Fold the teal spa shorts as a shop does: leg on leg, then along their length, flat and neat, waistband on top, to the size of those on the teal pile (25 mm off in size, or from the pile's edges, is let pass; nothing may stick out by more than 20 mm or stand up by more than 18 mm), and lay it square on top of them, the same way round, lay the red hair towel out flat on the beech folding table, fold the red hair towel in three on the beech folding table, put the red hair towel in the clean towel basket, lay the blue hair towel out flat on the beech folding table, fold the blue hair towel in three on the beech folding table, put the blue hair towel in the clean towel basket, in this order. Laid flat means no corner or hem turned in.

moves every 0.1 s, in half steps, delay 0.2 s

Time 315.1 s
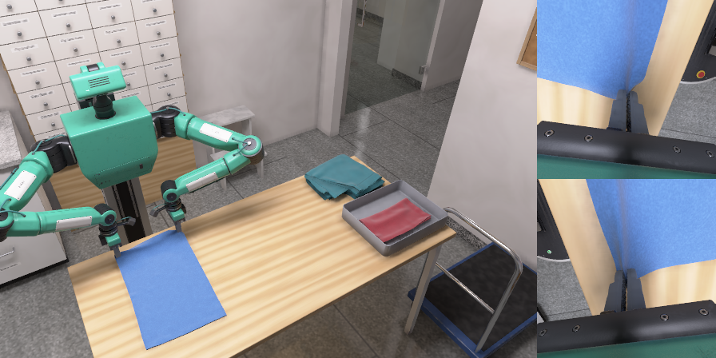C538 R342833546502600497553496415004e281734492 L398832580502600497448504585003e479750617

L499500503
R499498503 L499500503503500501500
hold
L498498501
R498498501503500501500
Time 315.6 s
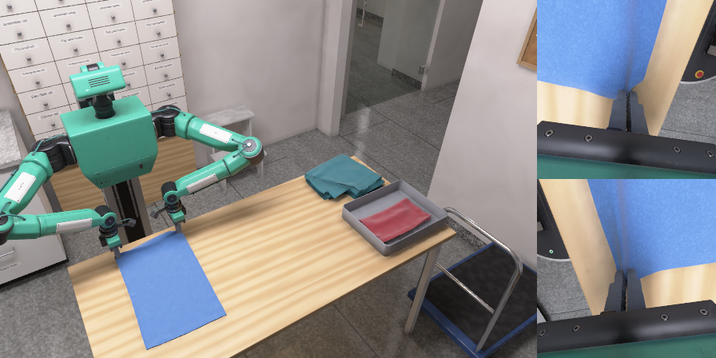C538 R341834546501600498553497415004e280737492 L398834581501600498448502585003e479751617

hold
hold
L500498500
hold
hold
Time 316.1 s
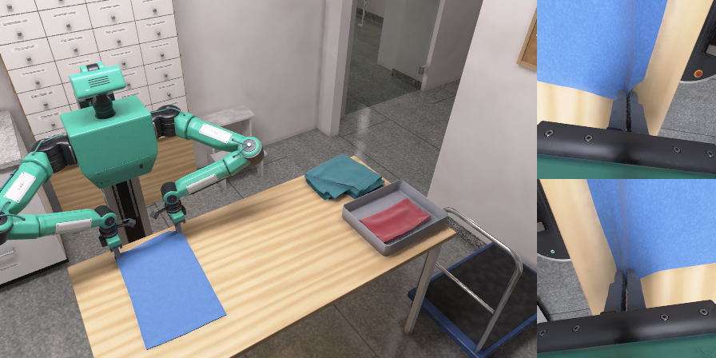C538 R341834546501600499553498415004e280737492 L398834581501600499448502585003e479751616

hold
R497506504501500502500 L497506504501500502500
R495514507504500503500 L498512505504500503500
R495518507 L498516505
R495518507 L499518503
R497518506 L497516504
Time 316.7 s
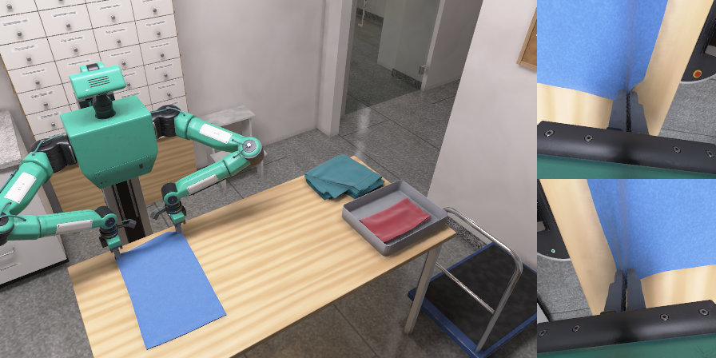C538 R341835547500600499553499415004e280738492 L398835581500600499448501585003e479751617

R497516504 L497514504
R497508504 L499508503
hold
hold
hold
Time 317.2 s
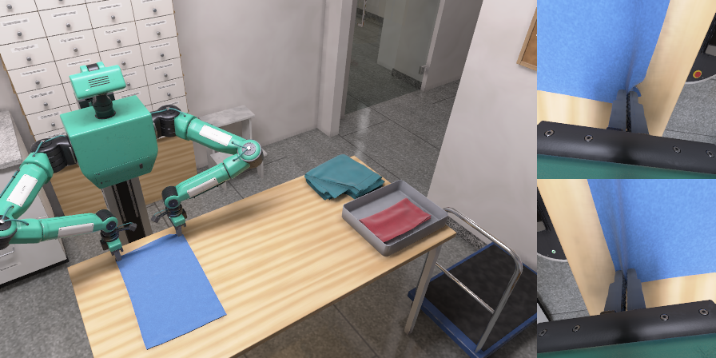C538 R340840548500600500553500415004e281742492 L398839581500600500448500585003e478754616

hold
R495500507500500500529 L497498506500500500530
R493500513 L493498513
R491500516 L491500514
R491498514 L492498511
R493496508 L495498507
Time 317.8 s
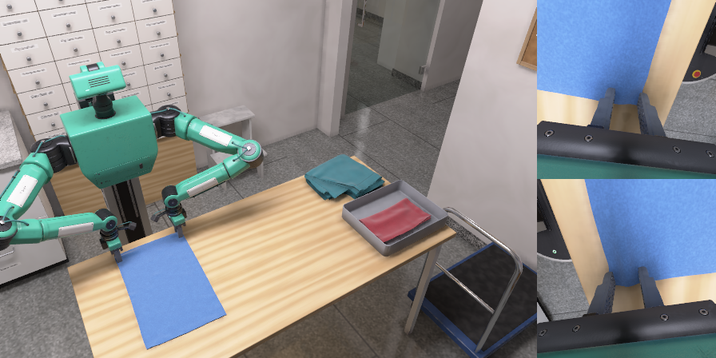C538 R340840549500600500553500415033e281742492 L397839583500600500448500585033e479754617

R497494506 L497494506
R497486504 L497486504
R499476503 L499476503
R500464500e497470499 L500464500
R502456499e496462500 L499456498e501484502
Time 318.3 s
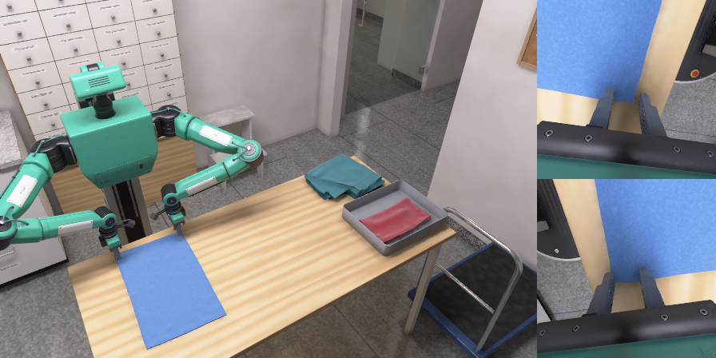C538 R338838551500600500553500415033e280742492 L396837584500600500448500585033e478755617

R503456496e494464501 L502456495e504470500
R503462494 L504462495e504466500
R505470493 L503470494
R503480496 L503480496
R501488497
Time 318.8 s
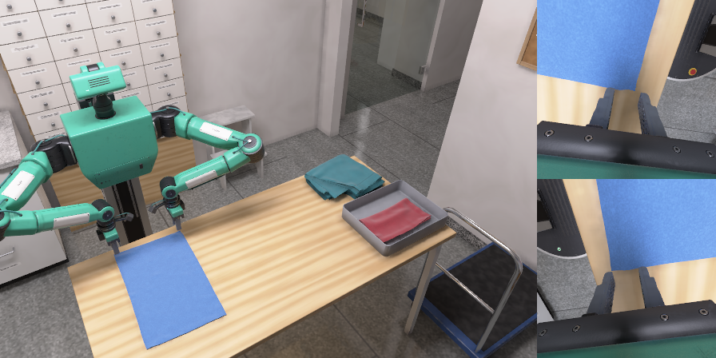C538 R339828549500600500553500415033e279734492 L397827583500600500448500585033e480748617

L500496500
hold
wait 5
R501500502
hold
hold
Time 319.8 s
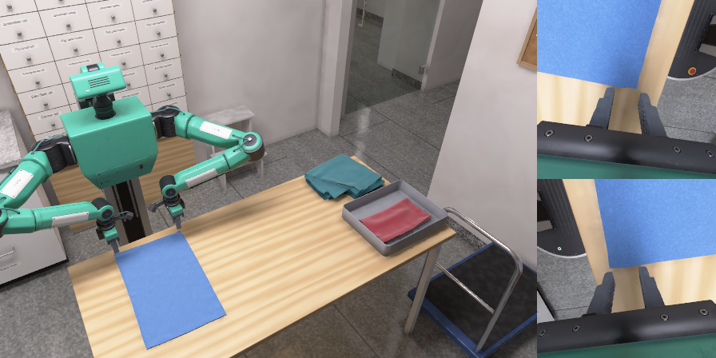C538 R340826549500600500553500415033e278732492 L397825582500600500448500585033e480746617

hold
R502492492 L504492491
R508484482 L510484481
R514478475500502500500 L514478472
R518478470 L518476465500502500500
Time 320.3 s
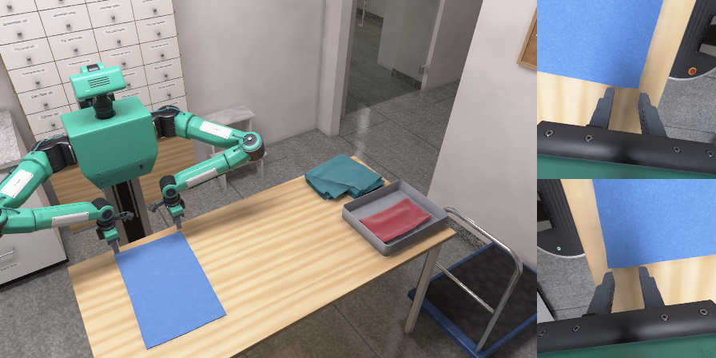C538 R341825547500600500553500415033e278732492 L398824581500600500448500585033e480745617

R521478464 L522478456
R525480457500502500500e495478503 L525482453500502500500
R527486449e499480503 L530488445
R532494442497502499500 L533494439500502500500
R538498435 L537500430
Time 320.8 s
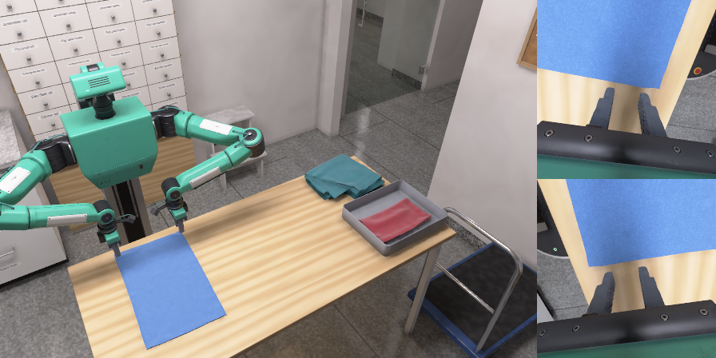C538 R346820537500600500551500414033e275727493 L404819570500600501449499586033e480741617

R539500429500502500500 L543500423497502499500e493494483
R542500425 L546500421497502499500e491492480
R543498424499502498500 L546498421
R545496424499502498500 L546498421500502500500
R544498422e529506498 L546500421
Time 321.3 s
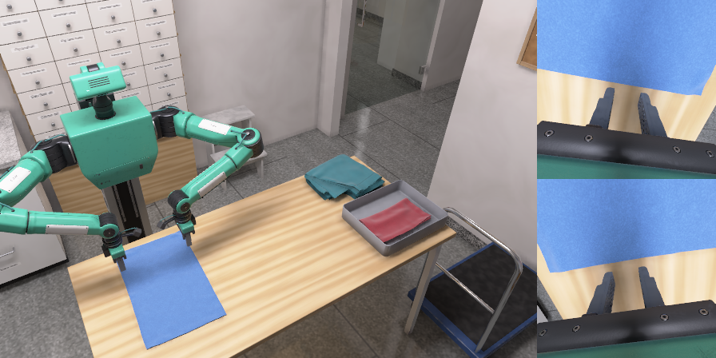C538 R355820521500600500550500413033e276726493 L414819552500600500450500587033e479739614

R544500422498502501500e533504498 L548500420
R544500422497502499500e536508499 L548500420
R544500422499502498500 L546500421499502498500
R544498422499502498500 L546500421
R543498420 L546500421
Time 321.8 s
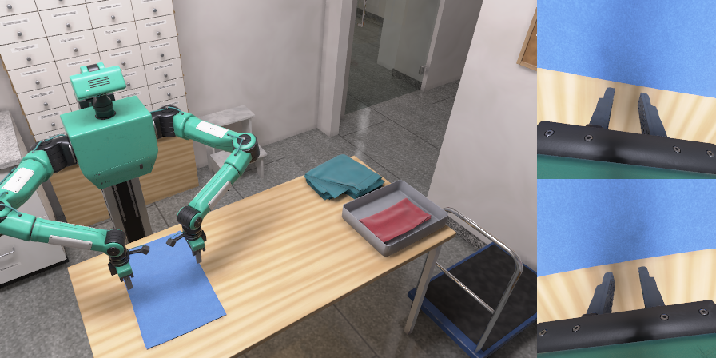C538 R369821498500600500548500413033e283727493 L428819528500600501451499587033e475740606

R543500420498502501500 L546502421
R544500422 L544502422
R542502425499502498500 L543504424
R540506431499502498500 L540508431
R536514435e558528510 L537512437
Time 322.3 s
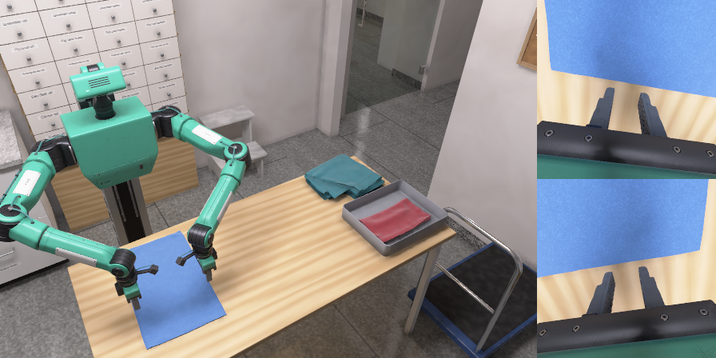C538 R381821476500600500547501412033e294732493 L440820506500600501452499588033e467743595

R532518442497502499500e560528511 L532518445
R529520448 L528520451
R525518457 L525518457497500499500
R519518463 L520518465
R517514468 L516516471
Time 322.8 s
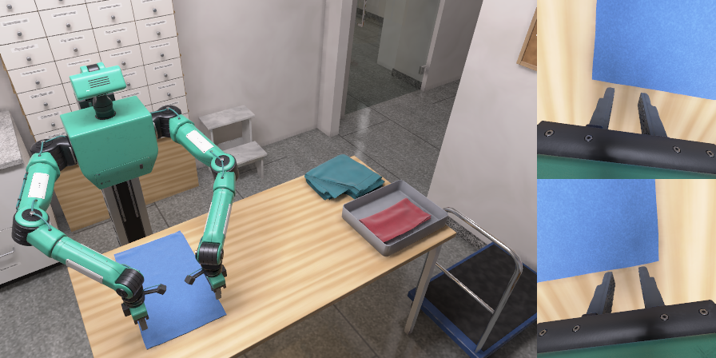C538 R390826460500600500546500411033e307739495 L449825490500600501452499588033e455748583

R515512476498502501500 L513512477
R508504489 L508506489
R502500499
hold
hold
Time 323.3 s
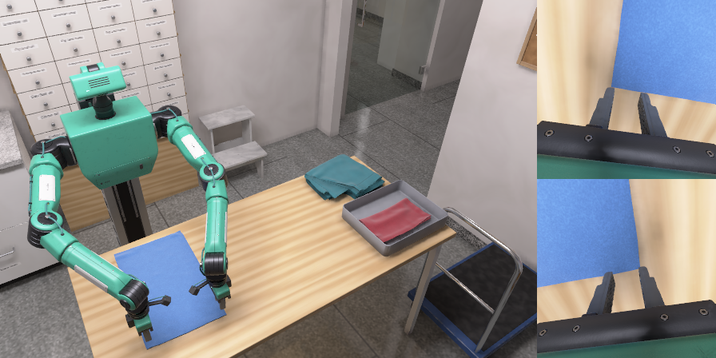C538 R393829453500600500545500411033e316744498 L453828484500600500452500588033e444753576

hold
R498498501
hold
R498496501 L498496505
hold
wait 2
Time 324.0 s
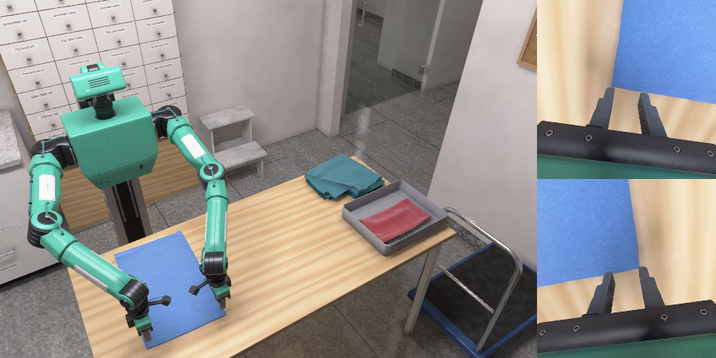C538 R393829453500600500545500411033e316744498 L453828484500600500452500588033e444753576

R497502504500500500497 L497502504500500500497
R496508502500498500496 L497508504
R495514503 L499512503
R496516502 L499516503
R496520502 L499520503
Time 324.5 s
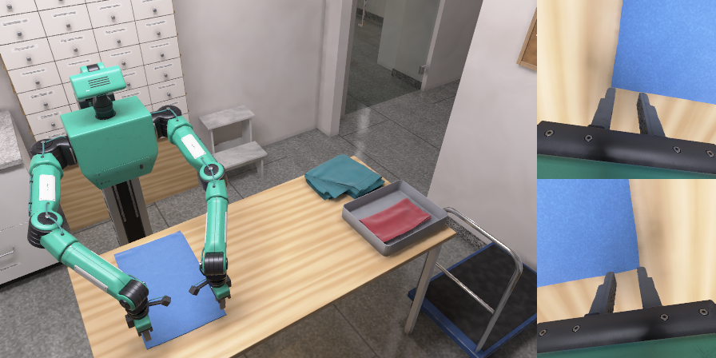C538 R393830453500600500545500411029e316745498 L453829484500600500452500588030e444754576

R496524502500498500500 L497524504
R496526505 L499524503
R497524504 L497522504
R499522503 L497520504
R499518503 L498518505
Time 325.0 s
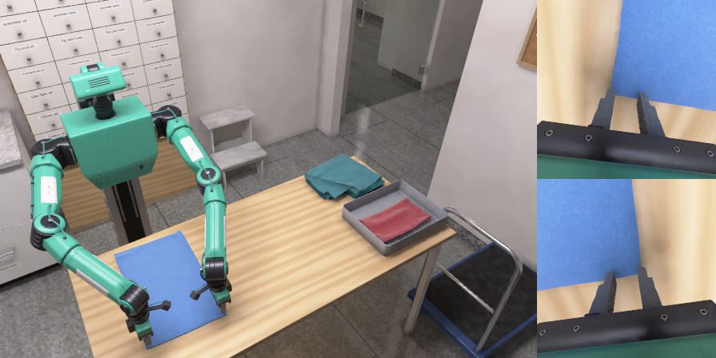C538 R393836453500600500546500411029e317749499 L453835483500600500452500588030e440757574

R499514503 L498514505
R498508501 L500508504
R499504503 L498504505
hold
hold
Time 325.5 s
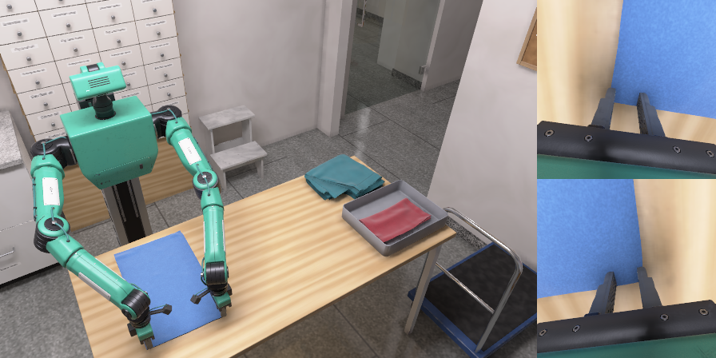C538 R392841453500600500546500411029e318752500 L453840483500600500452500588030e437760573

hold
R497500504500500500497 L498502505500500500497
R497500504500500500496 L498502505500500500496
R499500503499500498497
L498502505500500500497
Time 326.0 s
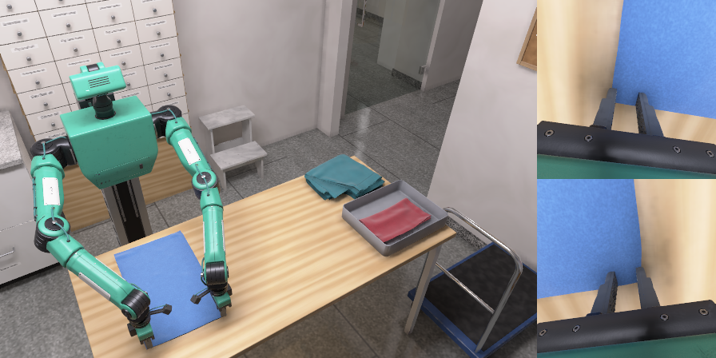C538 R392841453500600500546500411025e319752500 L453840483500600500452500588026e437760573

R498500501500500500497
L498502505500500500497
R499500503500500500497
L497502506500500500497
R499502503500500500497
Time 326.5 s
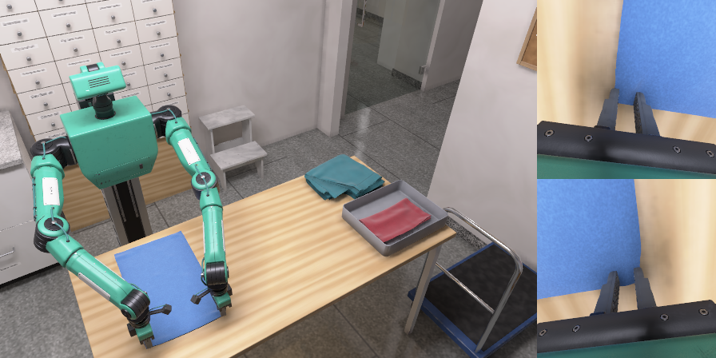C538 R392841453500600500547500411018e318752499 L453840483500600500452500588021e436761572

L498502505500500500497
R499500503500500500497
L497502506500500500497
R498502501500500500497
L499502507500500500497
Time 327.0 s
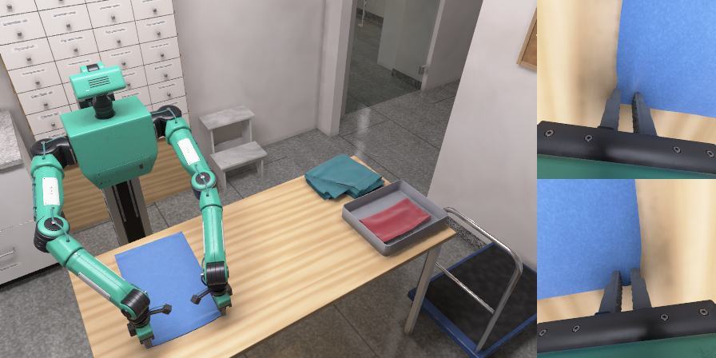C538 R393841453500600500547500412013e318752499 L453840483500600500452500588014e436761572

R497502504500500500497
L498502505500500500497
hold
hold
hold
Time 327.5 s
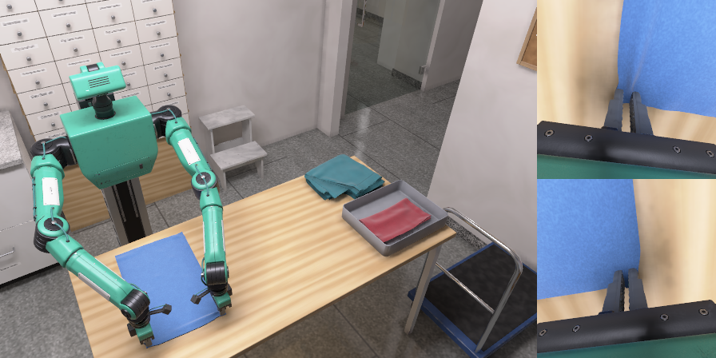C538 R393841453501600500547500412007e318752499 L453840483500600500452500588010e436761572

hold
R496502502498500501497 L499502507500500500497
hold
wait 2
L499504507500500500497
hold
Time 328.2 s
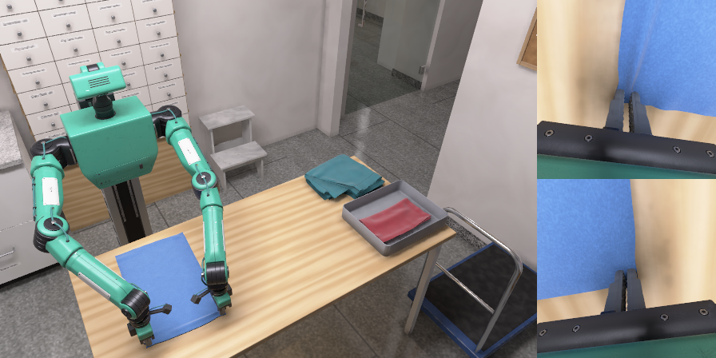C538 R393841453501600499547499412003e318752499 L453840483500600500452500588008e436760572

R496502502501500502505 L499504507
hold
hold
hold
hold
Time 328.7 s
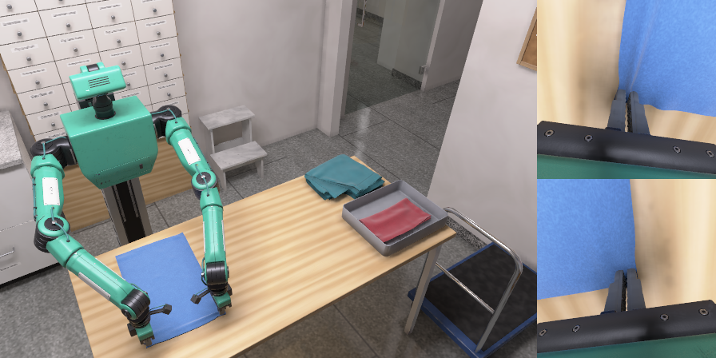C538 R393841453500600500547500412004e318752500 L453840483499600500452500588004e436761572

R497494504500500500504 L498498510501500497504
R496486505 L498490510
R494478506 L499480512500500500500
R493470508 L498470513
R493464513497500499500 L494462514497500499500
R491462516495500498500 L492460518496500497500
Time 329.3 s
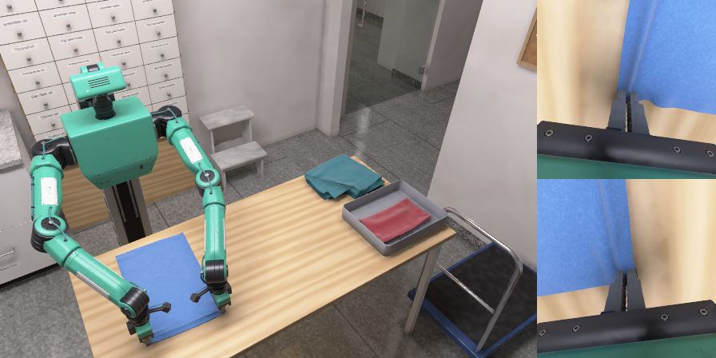C538 R392838453500600500547500412003e317751499 L452837484500600500452500588004e440759574

R489460517494500497500 L491460521494500497500
R488462520494500497500 L492462523493500495500
R490466519491500496500 L492466523493500495500
R489472517492500498500 L493472520494500497500
R490480515495500498500 L492478515494500497500
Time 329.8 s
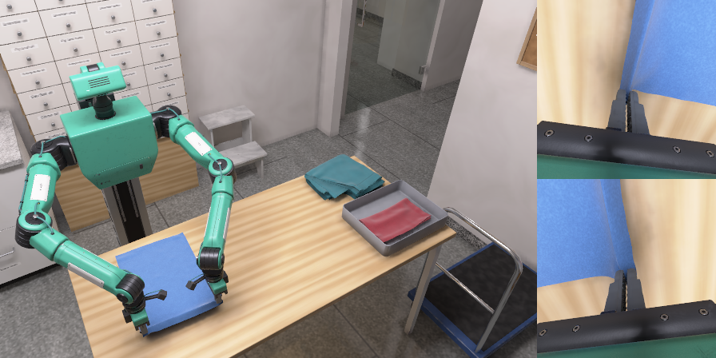C538 R390829457503600495547494412003e308742495 L450828488503600495452506588004e452751581

R492486511496500497500 L495482512495500498500
R495492507 L498490508
hold
R498498501 L500498504
hold
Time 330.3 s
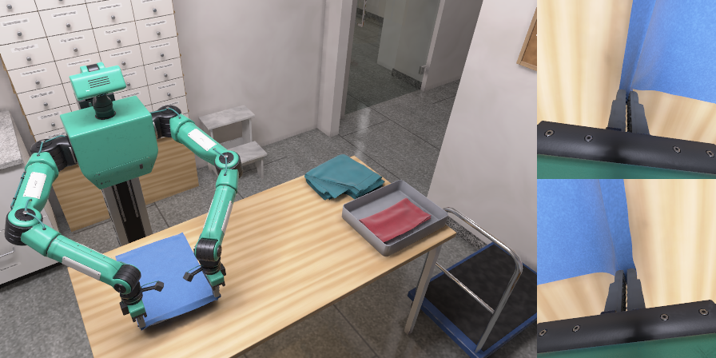C538 R388825460505599491547490412003e303737494 L449824490505599491452510587004e458747586

hold
hold
R497496504 L499496503
R495492507497500499500e503490501 L497492506499500498500
R492488511495500498500e497486499 L495488512496500497500
R492482515494500497500 L495484516494500497500e514482513
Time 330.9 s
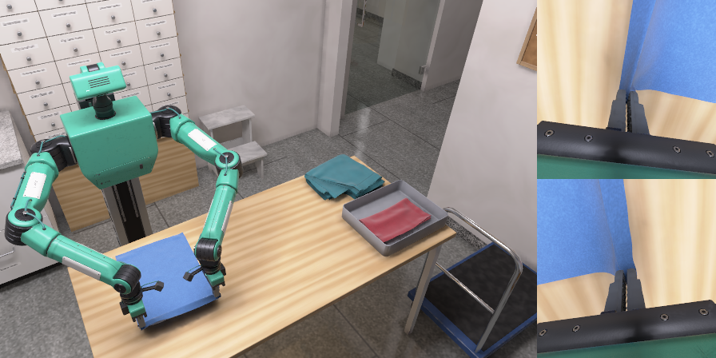C538 R388825460505599491547490412003e303737494 L449824491505599491452510587004e459747587

R490482519494500497500 L493482520493500495500e516478517
R488480520492500498500 L489478522493500495500e518484517
R485480524491500496500 L486480525493500495500
R484482529491500496500 L487480530491500496500
R483476532490500494500 L483476532488500495500
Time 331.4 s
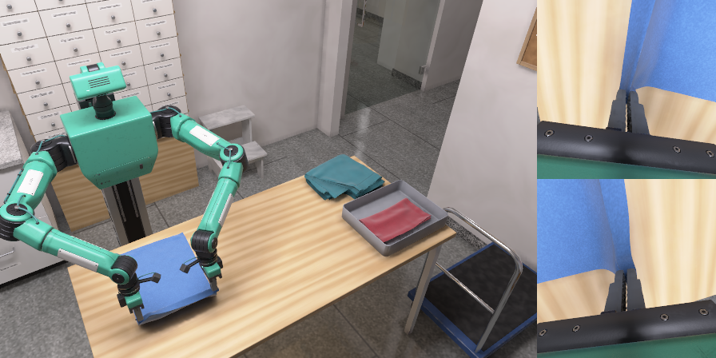C538 R386821464508598485546483413003e298732493 L446820495508599485453517587004e463742591

R480482538487500493500e477474499 L481482537487500493500
R478482539485500492500e475472500 L479484541486500491500
R477484542485500492500e473476501 L478484544485500490500
R474488545485500492500 L475488547484500491500
R474492545485498492500 L475492547484500491500
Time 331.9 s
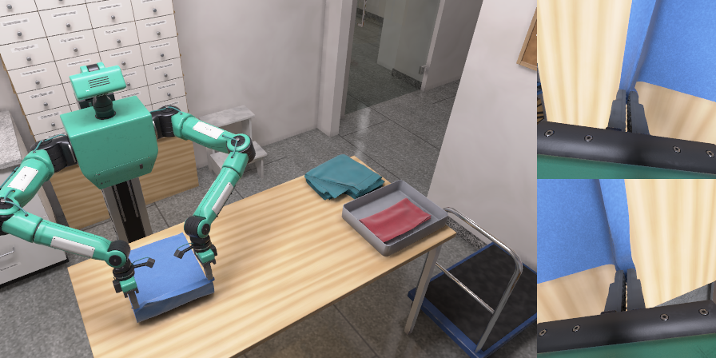C538 R381816473514595474545470416003e290725493 L442815504514596474454530584004e470737600

R474496545483498493500 L475496547485498492500
R474504545483500493500 L477502546484498491500
R474508545485500492500 L477508546484500491504
R474512544485500492500e487512498 L475512547485500490500
R475514543485500492500e499516498 L477514546485500490500
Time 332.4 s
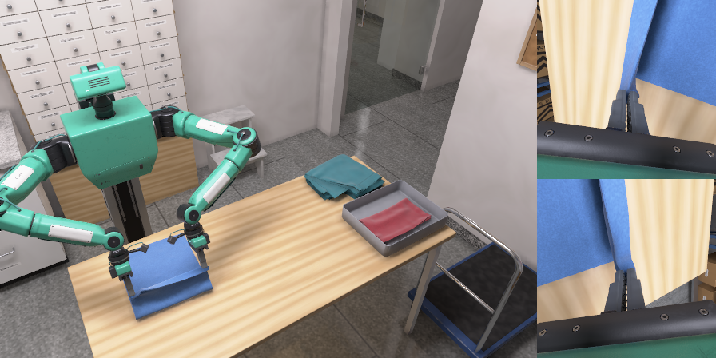C538 R375816485522589460543455422003e283722493 L435815516522589460457545578004e476735608

R476518545485500492500e498522496 L476516545486500491500
R475520543485500492500e498530496 L478518544486500491500
R476522540487500493500e503528496 L478520544487498493500
R480520538488500495500e504528495 L479520541488498495500
R480524538490500494500e508536498 L480524538490500494500
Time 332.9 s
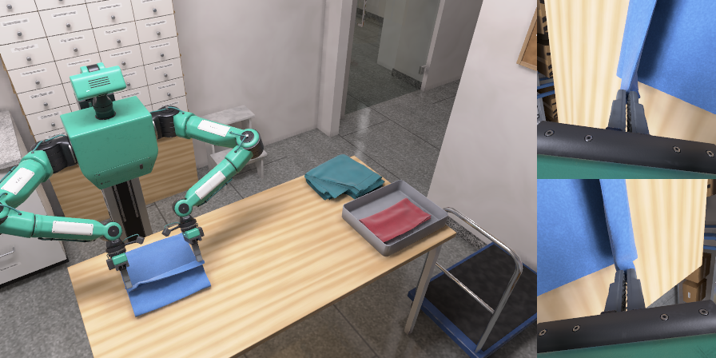C538 R369820496528581449539441429003e280727493 L429819527528581449461558571003e478740613

R480530535491500496500 L481528537490500494500
R483528532492500498500 L484528534493500495500
R484526529494500497500 L485528531495500496500
R485524524495500498500 L486526525495498496500
R486524521496500497500 L487522523496498497500
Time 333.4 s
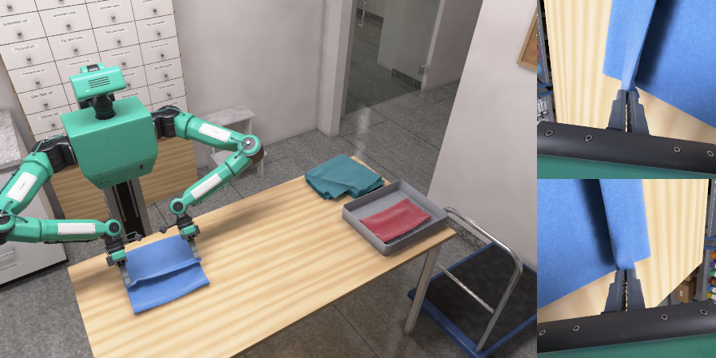C538 R365827505532575443537434434003e282736492 L424826536531576443464565566003e479747615

R490522519497500499500 L490518519496500497500
R491518516497500499500 L493518517
R491514514 L494516514
R491512509 L495512512
R496506505 L497506506
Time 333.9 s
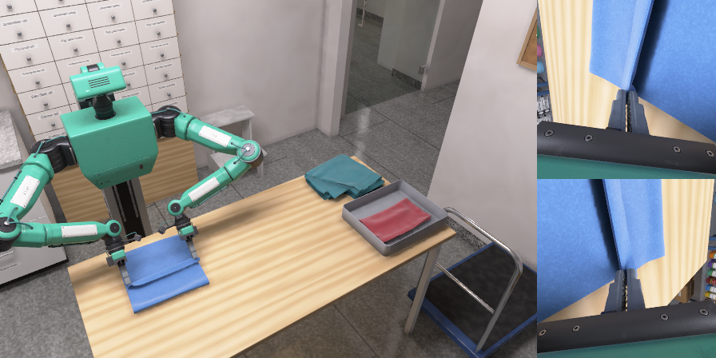C538 R362833510533573441536432436003e283743492 L422832541533574441465568564003e478754615

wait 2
L499498503
hold
R499500498 L500498500
R501500497e504496500 L503498496
R502498495e507492501 L505498493
R504498491 L507500492
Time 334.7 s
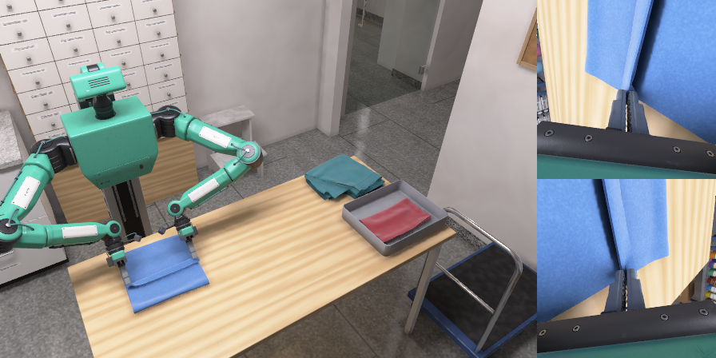C538 R361835511534573441536432436003e283745492 L421833542533574441464568564003e478755615

R504498491 L507500492
R505498493 L505500493
R503498494 L505498493
R503498496 L504498495
hold
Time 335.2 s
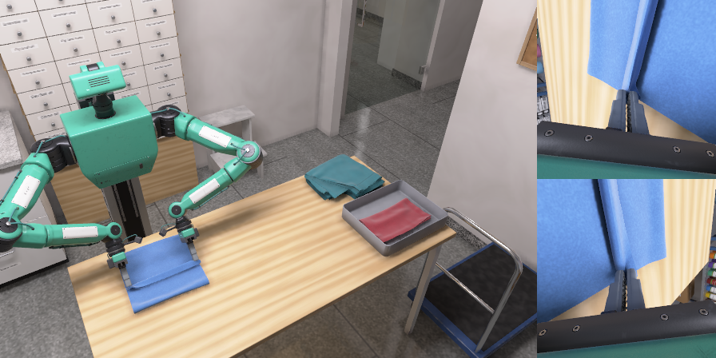C538 R363835508533573441536432436003e284744492 L423834540533574441464568565003e478755615

hold
hold
R498498501498500501540 L499498503497500499540
R498498501498500501540
R498498501500500500540
R500498500499500498520
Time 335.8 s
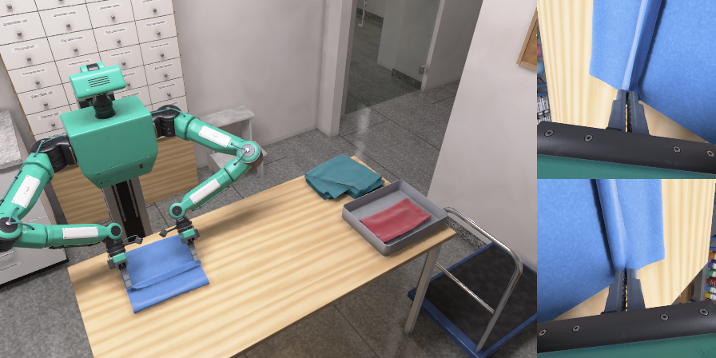C538 R363835508533573441536432436003e284743492 L423834539533573440465568564012e478755615

hold
R499498503500500500500
R499498503
hold
R497498504 L497498504
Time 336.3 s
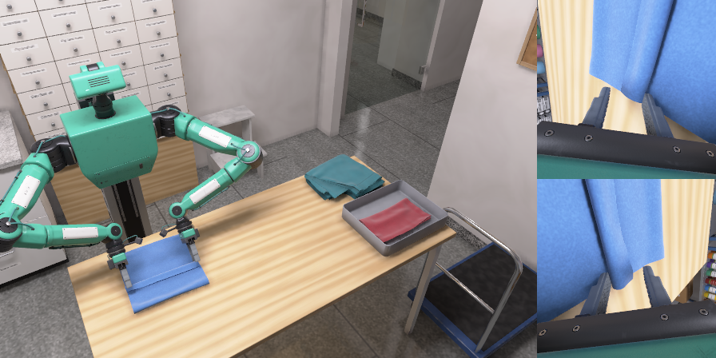C538 R363835507534573440536431436044e284744492 L423834539533573440465568564043e478755615

R492498511 L494498510503500501500
R489498517503500501500 L489498517
R485498524504500503500 L486496521503500501500
R485494526505500504500 L485494526504500503500e499496498
R482492530507500505500 L482490530507500505500
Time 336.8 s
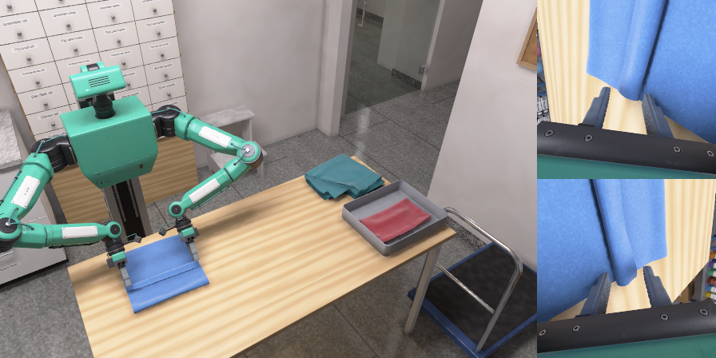C538 R362835510533574441536433436044e284744492 L422834541533574441464567565043e478755615

R480484531512500505500e493480499 L480484531513500507500
R480476531515500508500 L480476531516500509500
R480472531517500511500 L480472531518500508500
R481472533519500510500 L482472530518500508500
R482474530518500508500 L482474530519500510500
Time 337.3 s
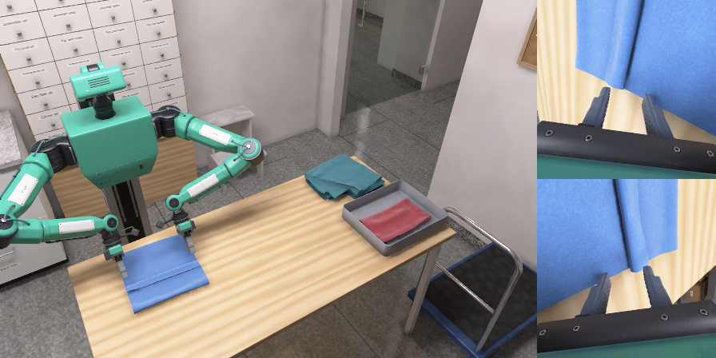C538 R357831517529581449540441429044e282740492 L417830549528581449461558571043e479752616

R483476527516500509500 L483474527516498509500
R485478524515500510500 L484476525514498509500
R487478523514500509500 L486480521514500509500e503474501
R490482519510500506500 L489484517513500507500e502478499
R491486514509500504500 L491486514509500504500
